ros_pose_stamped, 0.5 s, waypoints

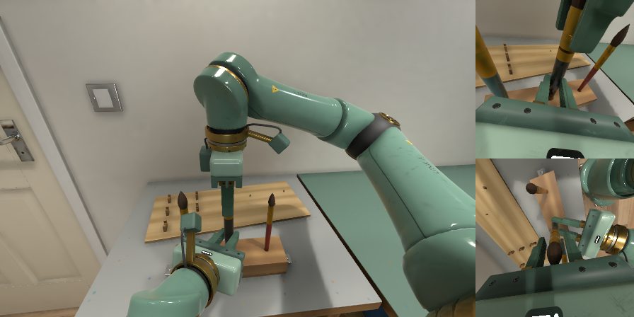R 452 -224 1007, 2 0 -100, -80 60 -1, 35. L 450 -222 917, 51 -78 -35, -84 -54 0, 19. Base. Head -38 27. Camera 207 -57 1253, 70 -55 -46, -61 -79 0
right_pose: {position: {x: 0.4520, y: -0.2242, z: 1.0075}, orientation: {x: -0.447, y: 0.894, z: -0.003, w: 0.008}}
right_gripper: {position: 0.0352}
left_pose: {position: {x: 0.4505, y: -0.2219, z: 0.9167}, orientation: {x: 0.723, y: -0.393, z: 0.499, w: 0.272}}
left_gripper: {position: 0.0188}
base: {forward: 0.0000, left: 0.0000, turn_left: 0.000}
head: {pan: -0.662, tilt: 0.472}

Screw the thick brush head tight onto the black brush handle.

right_pose: {position: {x: 0.4525, y: -0.2243, z: 1.0075}, orientation: {x: -0.569, y: 0.823, z: -0.003, w: 0.007}}
right_gripper: {position: 0.0322}
left_pose: {position: {x: 0.4503, y: -0.2216, z: 0.9167}, orientation: {x: 0.723, y: -0.392, z: 0.499, w: 0.272}}
left_gripper: {position: 0.0000}
base: {forward: -0.0001, left: 0.0000, turn_left: 0.000}
head: {pan: -0.660, tilt: 0.472}
